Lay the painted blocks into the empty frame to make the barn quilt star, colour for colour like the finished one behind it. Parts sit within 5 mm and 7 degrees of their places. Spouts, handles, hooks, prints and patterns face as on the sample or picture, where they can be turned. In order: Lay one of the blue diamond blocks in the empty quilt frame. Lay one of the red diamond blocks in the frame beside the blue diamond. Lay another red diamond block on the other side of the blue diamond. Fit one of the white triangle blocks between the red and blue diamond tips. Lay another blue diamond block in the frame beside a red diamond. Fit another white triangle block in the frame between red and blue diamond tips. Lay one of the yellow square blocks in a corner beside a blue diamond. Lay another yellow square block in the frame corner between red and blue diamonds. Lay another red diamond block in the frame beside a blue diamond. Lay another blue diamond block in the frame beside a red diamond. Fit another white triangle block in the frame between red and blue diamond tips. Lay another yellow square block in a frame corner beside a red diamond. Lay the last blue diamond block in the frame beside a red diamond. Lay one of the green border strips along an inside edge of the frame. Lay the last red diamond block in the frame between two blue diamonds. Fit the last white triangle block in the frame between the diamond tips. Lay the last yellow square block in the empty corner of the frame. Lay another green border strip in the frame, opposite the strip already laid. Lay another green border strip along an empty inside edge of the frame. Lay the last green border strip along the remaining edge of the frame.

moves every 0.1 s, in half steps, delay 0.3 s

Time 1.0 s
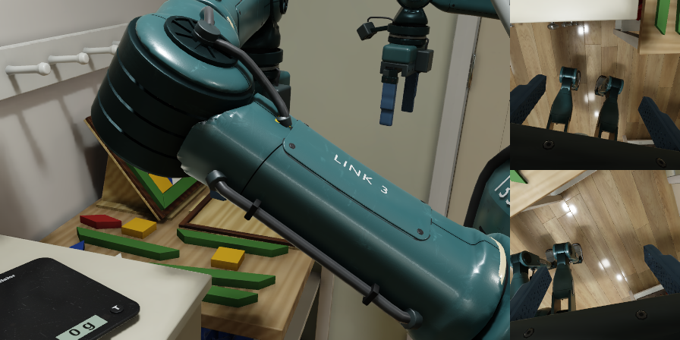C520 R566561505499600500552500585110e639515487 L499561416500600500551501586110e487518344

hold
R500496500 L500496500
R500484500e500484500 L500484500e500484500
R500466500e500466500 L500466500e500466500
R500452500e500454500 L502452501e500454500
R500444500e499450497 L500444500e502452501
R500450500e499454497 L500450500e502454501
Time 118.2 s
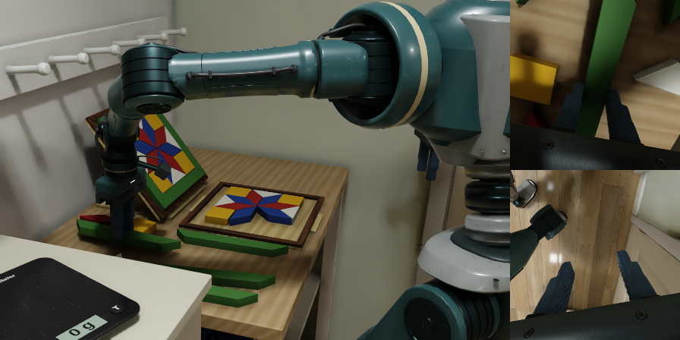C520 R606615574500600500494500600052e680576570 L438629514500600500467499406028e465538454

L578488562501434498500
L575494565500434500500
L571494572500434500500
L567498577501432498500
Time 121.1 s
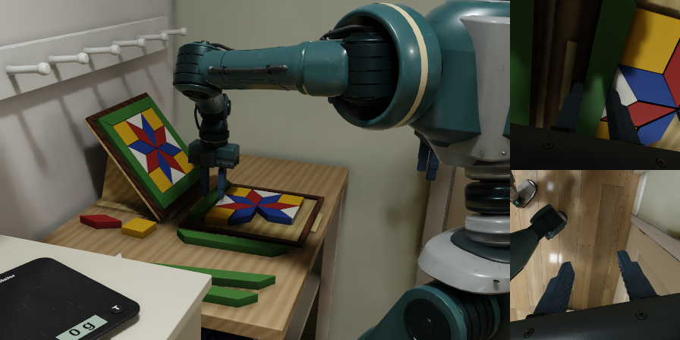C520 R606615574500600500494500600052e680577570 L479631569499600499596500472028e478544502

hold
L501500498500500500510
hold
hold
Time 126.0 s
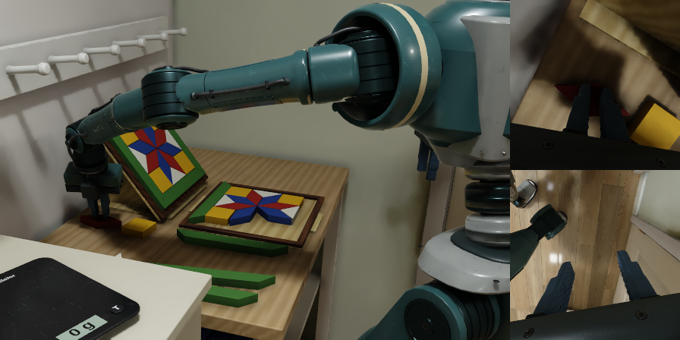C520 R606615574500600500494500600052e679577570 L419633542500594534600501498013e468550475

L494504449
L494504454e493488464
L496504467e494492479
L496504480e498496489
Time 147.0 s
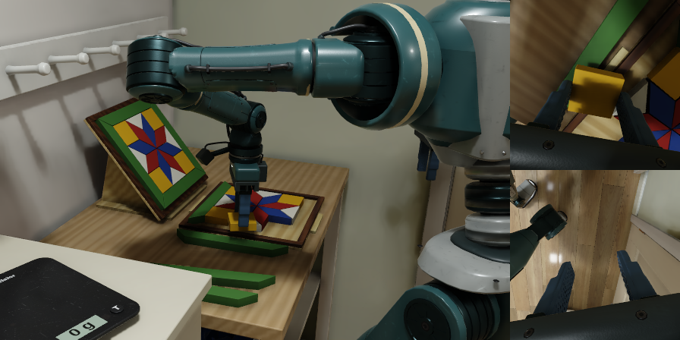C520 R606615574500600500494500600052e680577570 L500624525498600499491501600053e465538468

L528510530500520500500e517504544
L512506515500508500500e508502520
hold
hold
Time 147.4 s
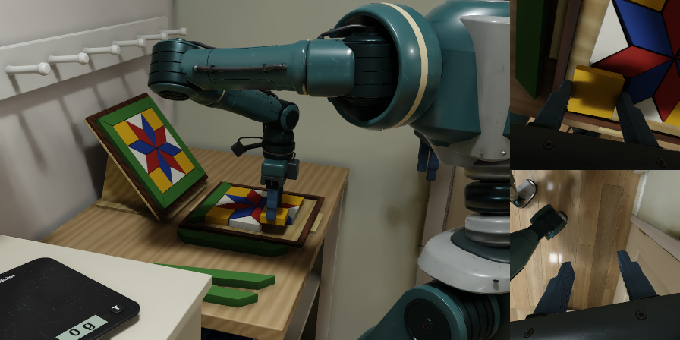C520 R606615574500600500494500600052e679577570 L515627537499600499524501597053e470541488

hold
L500502500
L500508500
L500514500
L500516500
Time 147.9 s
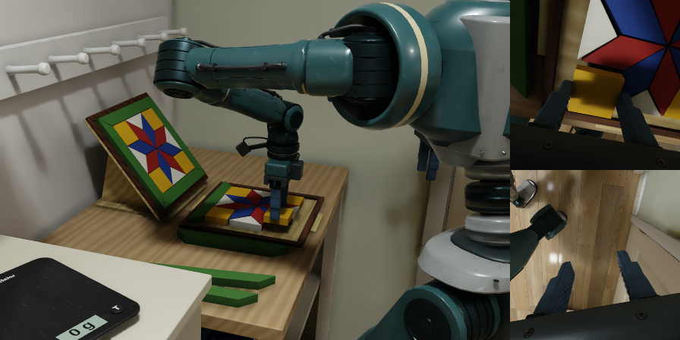C520 R606615574500600500494500600052e680577570 L516628539499600499528501596053e471541490

L499516502
L497512503
L497510503
L499508502
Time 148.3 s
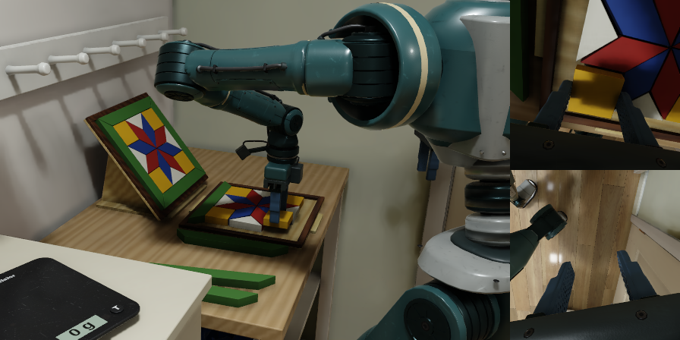C520 R606615574500600500494500600052e680577570 L516630539499600499527501596053e471542491

hold
hold
hold
L500500500502500501510
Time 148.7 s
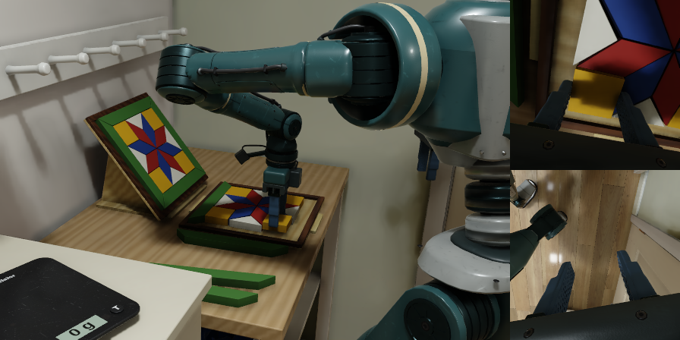C520 R606615574500600500494500600052e680577570 L516632540499600499528501596053e472544491

L500500500500500500508
hold
hold
L500496500
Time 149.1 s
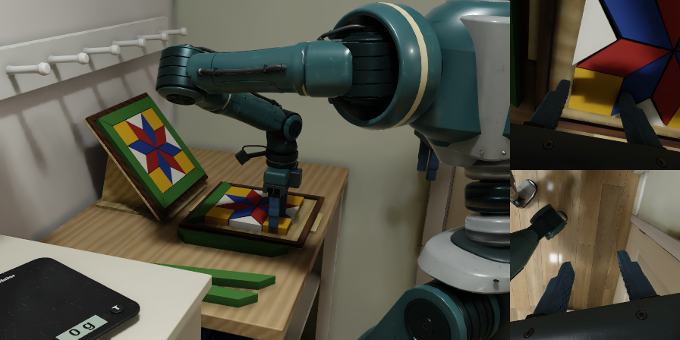C520 R606615574500600500494500600052e680577570 L516632540498600500528500596063e472544491

L500492500
L494484498
L486476491
L466470476
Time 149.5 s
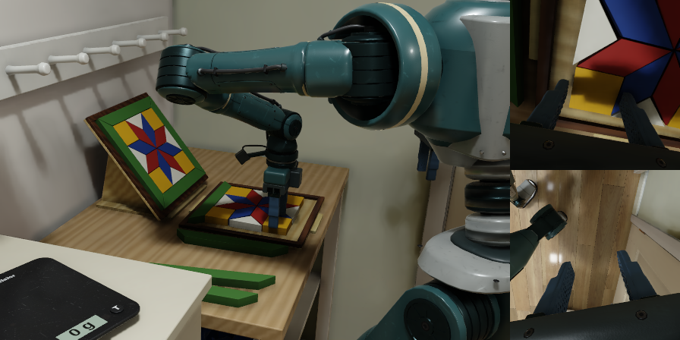C520 R606615574500600500494500600052e680577570 L516632540499600499528501596061e472544491

L439468454
L419472433e467466396
L410476417500498500500
L411480407
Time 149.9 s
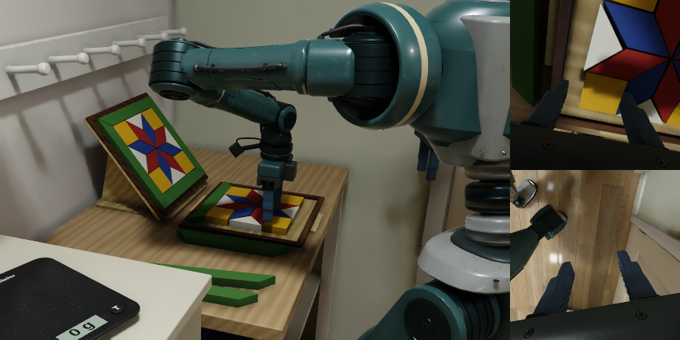C520 R606615574500600500494500600052e680577570 L511627536499600499527501596061e469541487

L414482397500498500500
L423486390
L433490385
L443494382497498501500
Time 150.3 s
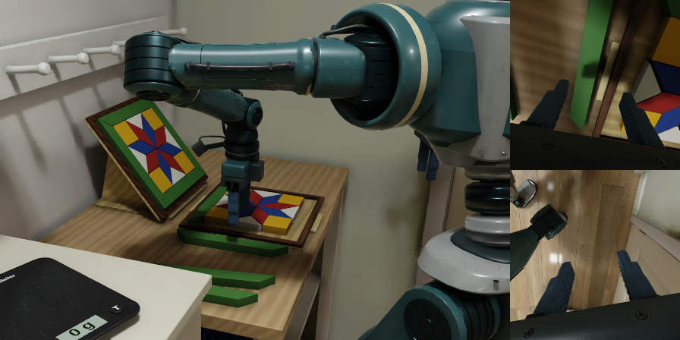C520 R606615574500600500494500600052e680577570 L494622518500600500527500596061e464535461

L450496378
L462498382498498499500
L474504396e572508398
L483506425500498500500e556504428
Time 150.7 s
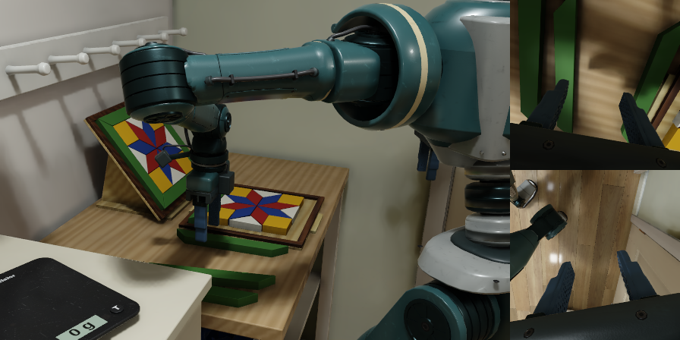C520 R606615574500600500494500600052e680577570 L481620494500600500526500597061e471535430

L491508457e530500466
L496506480e513498486
L498502493
hold
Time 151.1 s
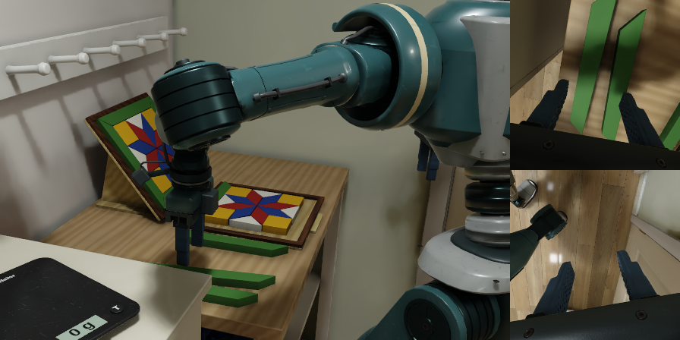C520 R606615574500600500494500600052e680577570 L476620475501600501525499597061e485536408

hold
hold
L500506500500500500482
L500514500
L500526500
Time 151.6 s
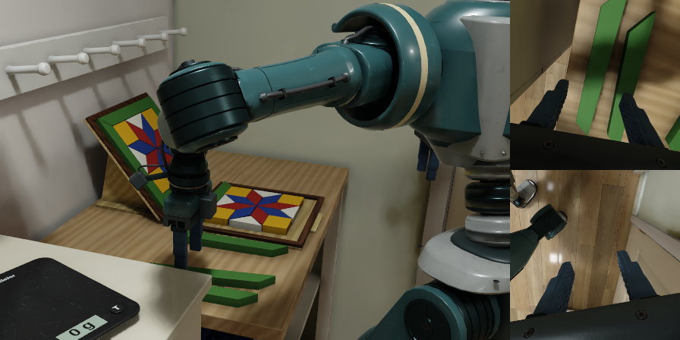C520 R606615574500600500494500600052e679577570 L476621474501600501524499597061e487536406

L500534500
L500542500
L502544501
L500538500
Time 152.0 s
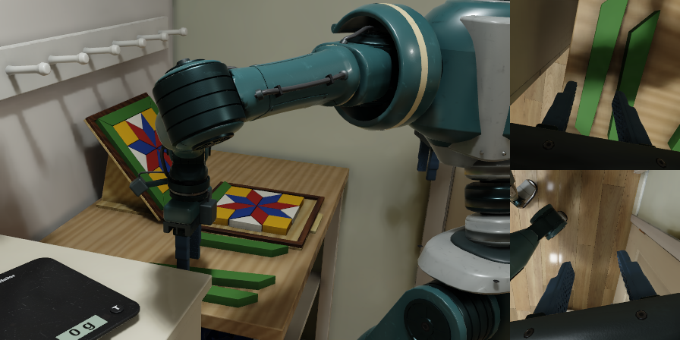C520 R606615574500600500494500600052e679577570 L476625474501600501524499597043e485535407

L502528501e480496523
L499518502e485494520
L502514501
L500506500500500500500
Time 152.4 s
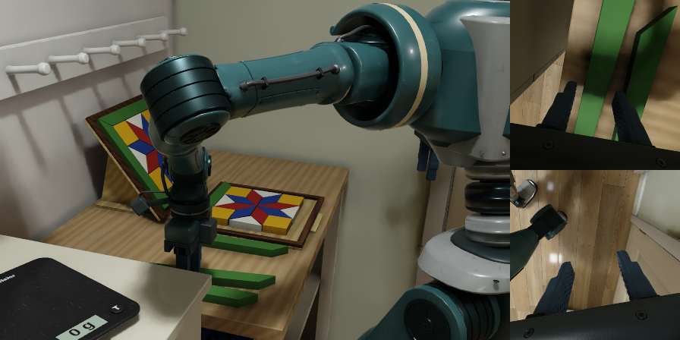C520 R606615574500600500494500600052e679577570 L476633473500600500524500597043e481535412

L500502500
hold
hold
L500500500500500500481
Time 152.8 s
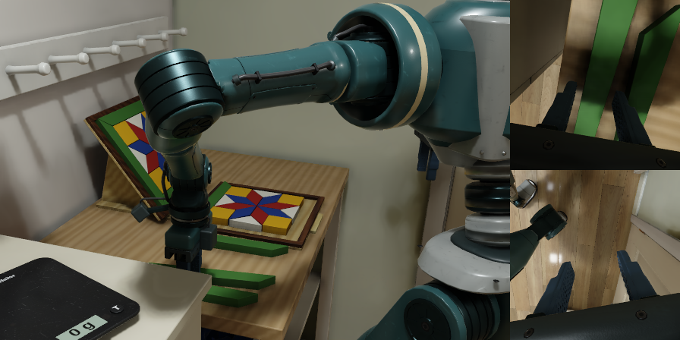C520 R606615574500600500494500600052e680577570 L476635473500600500524500597043e479534414

hold
hold
hold
L500492500
L500478500
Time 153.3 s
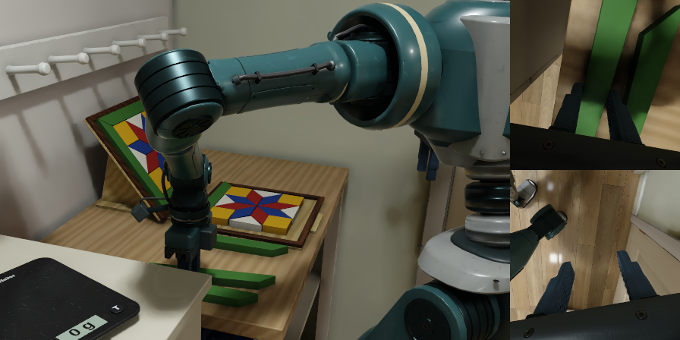C520 R606615574500600500494500600052e680577570 L476635473500600500524500597028e479534415

L503468505500502500500
L509464511500508500500
L523468533500520500500
L546474564498536499500
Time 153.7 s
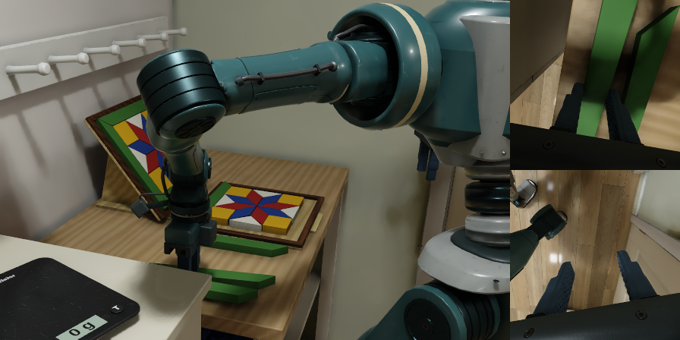C520 R606615574500600500494500600052e680577570 L476633474500600500524500597028e480534413

L564482591498550499500
L575488603500560500500
L580492607502564501500
L581492610500564500500e455516647
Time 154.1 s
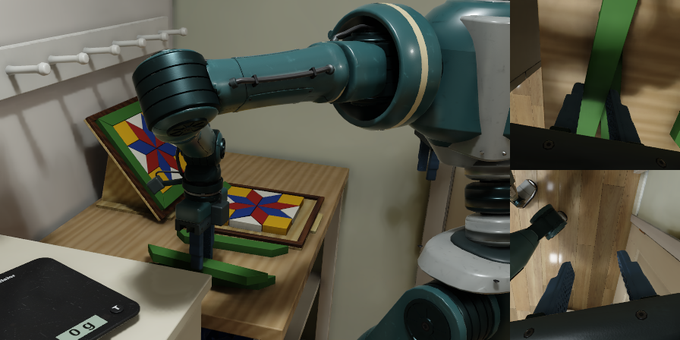C520 R606615574500600500494500600052e680577570 L483626483501600499542500591028e478534416

L581494612500564500500e469512661
L581496612501564498500e486510660
L582500612501566498500e504512657
L581500610501564498500e522512653
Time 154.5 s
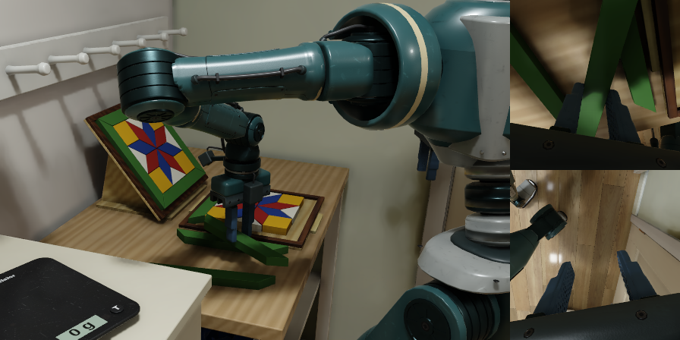C520 R606615574500600500494500600052e679577570 L498624506499600499578501562028e467538443

L581504610502564501500e536512645
L581504610502564501500e549510637
L576508601501560498500e555512618
L565510588501552498500e555512594
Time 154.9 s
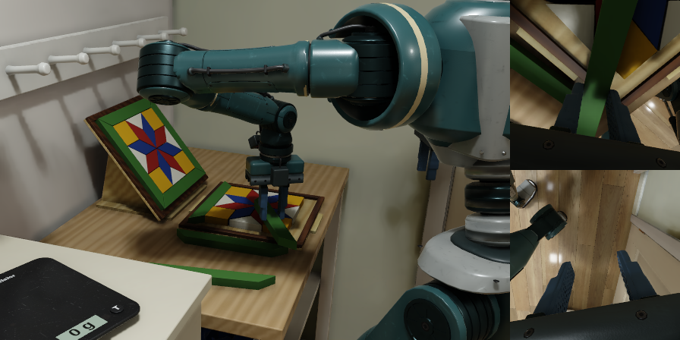C520 R606615574500600500494500600052e679577570 L515625529499600499598501520028e466540476

L547512562503538499500e543508565
L528508537502522501500e526504536
L511506516502510501500
hold
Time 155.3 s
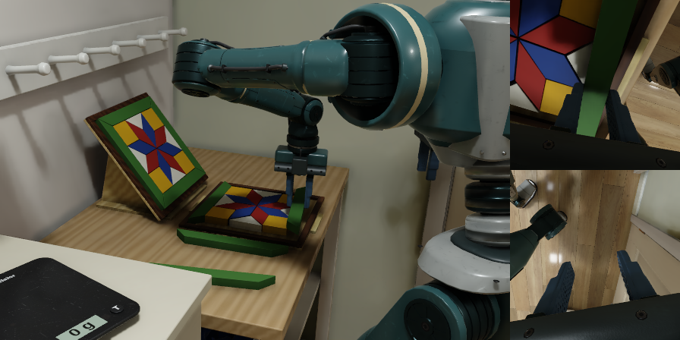C520 R606615574500600500494500600052e679577570 L529627549499600499598501479028e477543502

hold
hold
L500502500
L499506502
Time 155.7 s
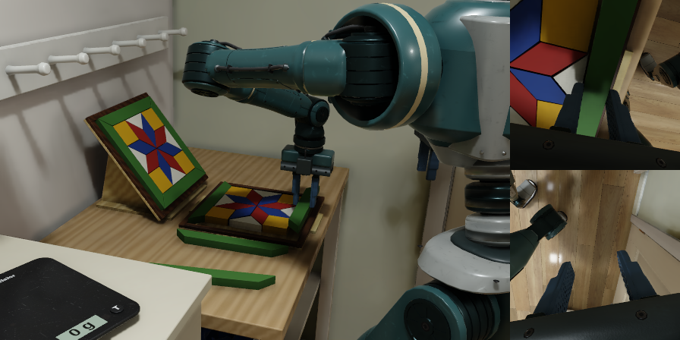C520 R606615574500600500494500600052e679577570 L531628553499600500596501472028e481544507

L500510500
L500512500
L497512501
L495510503
L497508503
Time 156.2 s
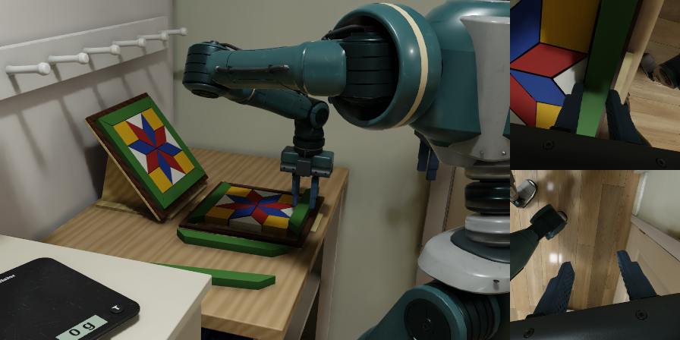C520 R606615574500600500494500600052e680577570 L531629553499600500596501472028e481544507

L497506501
L499506502
L500508500
hold
